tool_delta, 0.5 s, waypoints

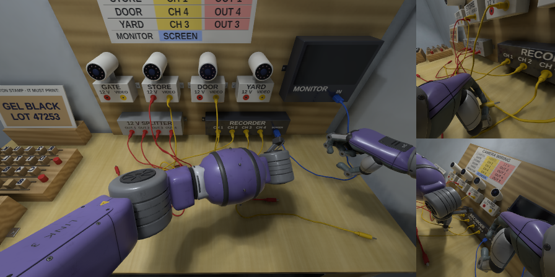R 308 331 285, -21 90 38, -43 -43 79, 12, tips 17 28 107, 17 67 108, 6 43 74, -10 40 66. L 93 489 379, 15 91 39, 93 0 -36, 1, tips 17 -34 107, 19 -55 108, 7 -45 63, -10 -43 56. Base. Head 0 43. Camera 514, 0 68 74, 100 0 0

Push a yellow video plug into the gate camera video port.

R500500500t500500500i500500500m500500500r500500500 L522511448492500505499t501493497i501505497m500501501r500501500 B500500500
